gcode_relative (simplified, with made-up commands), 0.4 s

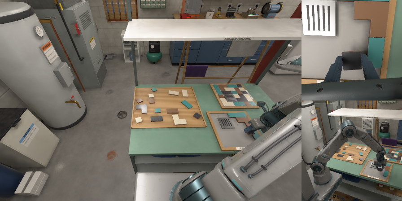R 402 -410 67, 17 3 -98, 16 -99 0, 38. Base. Camera 4 151 717, 69 1 -72, 2 -100 0

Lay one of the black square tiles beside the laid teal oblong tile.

G91 G1 X-39.1 Y-46.7 Z-5.9 A0.3 B0.4 C-5.8 S0.0
